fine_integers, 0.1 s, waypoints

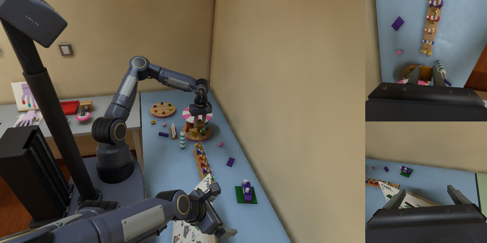R 413 -216 338, 68 18 -71, 25 -97 0, 110. L 494 379 223, -1 0 -100, -100 -9 1, 31. Base. Camera 236 -565 987, 14 78 -61, 98 -18 -1
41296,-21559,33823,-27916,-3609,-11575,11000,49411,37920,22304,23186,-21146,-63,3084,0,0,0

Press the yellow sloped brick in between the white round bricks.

41292,-21458,33845,-27905,-3602,-11572,11000,51463,32892,22323,20243,-23906,38,0,2,11,-1
